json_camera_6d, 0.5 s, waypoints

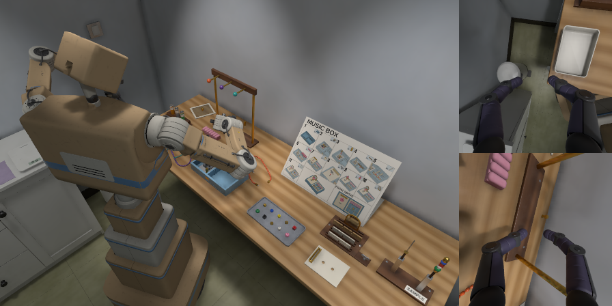R 18 -136 1547, 23 -2 97, 28 -95 -9, 27, tips 0 -22 146, 0 21 147. L -596 -262 1646, 12 47 87, 84 43 -34, 44, tips 0 30 146, 0 -30 146. Base. Camera 1069, -4 -73 -69
{"right": {"position": [0.018, -0.136, 1.547], "rotation": [-0.932, -0.297, 0.208, 0.284, -0.955, -0.089], "gripper": 0.027, "thumb": [0.000, -0.022, 0.146], "index": [0.000, 0.021, 0.147]}, "left": {"position": [-0.596, -0.262, 1.646], "rotation": [0.536, -0.770, 0.346, 0.836, 0.427, -0.344], "gripper": 0.044, "thumb": [0.000, 0.030, 0.146], "index": [0.000, -0.030, 0.146]}, "base": [0.000, 0.000, 0.000]}

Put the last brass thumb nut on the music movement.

{"right": {"position": [0.033, -0.149, 1.587], "rotation": [-0.661, -0.732, 0.166, 0.694, -0.680, -0.235], "gripper": 0.026, "thumb": [0.000, -0.022, 0.146], "index": [0.000, 0.021, 0.147]}, "left": {"position": [-0.596, -0.262, 1.647], "rotation": [0.536, -0.770, 0.346, 0.836, 0.427, -0.344], "gripper": 0.043, "thumb": [0.000, 0.030, 0.146], "index": [0.000, -0.030, 0.146]}, "base": [0.000, 0.000, 0.000]}
